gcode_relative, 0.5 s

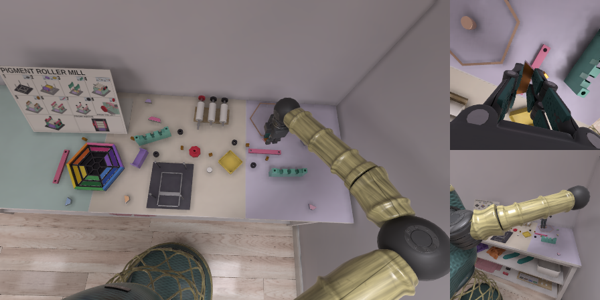R 796 -382 108, 0 -1 -100, -95 -33 0, 18. Base. Camera 364 -211 1000, 36 2 -93, 18 -98 5

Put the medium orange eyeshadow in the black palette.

G91 G1 X-33.3 Y115.4 Z1.2 A0.0 B-0.2 C7.1 S8.4
